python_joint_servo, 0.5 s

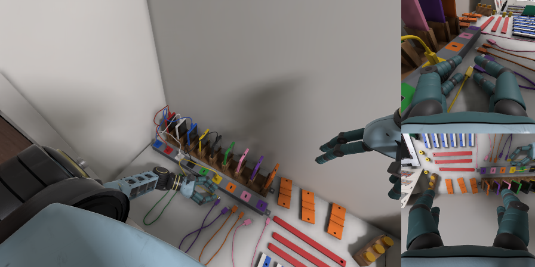R joints 94 36 -80 102 -84 101 157, 453 -110 427, 0 0 -100, 0 100 0, 112, tips 19 -66 131, 19 66 131, -19 66 131, -19 -66 131. L joints -2 28 -24 56 130 -58 -40, 386 175 27, 41 -86 -31, -90 -43 0, 20, tips 19 18 131, 19 -18 131, -19 -18 131, -19 18 131. Torso joints 878. Base. Camera 116 44 772, 52 36 -78, 57 -82 0
right.servo_j([1.641, 0.622, -1.403, 1.778, -1.472, 1.763, 2.740])
right.gripper.move(0.112)
right.move_thumb(0.019, -0.066, 0.131)
right.move_index(0.019, 0.066, 0.131)
right.move_middle(-0.019, 0.066, 0.131)
right.move_ring(-0.019, -0.066, 0.131)
left.servo_j([-0.042, 0.496, -0.416, 0.981, 2.273, -1.004, -0.701])
left.gripper.move(0.020)
left.move_thumb(0.019, 0.018, 0.131)
left.move_index(0.019, -0.018, 0.131)
left.move_middle(-0.019, -0.018, 0.131)
left.move_ring(-0.019, 0.018, 0.131)
torso.move(0.878)
base.move(0.000, 0.000, 0.000)

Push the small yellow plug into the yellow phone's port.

left.servo_j([-0.109, 0.484, -0.386, 1.075, 2.285, -0.908, -0.682])
left.gripper.move(0.022)
left.move_thumb(0.019, 0.019, 0.131)
left.move_index(0.019, -0.020, 0.131)
left.move_middle(-0.019, -0.019, 0.130)
left.move_ring(-0.019, 0.019, 0.131)
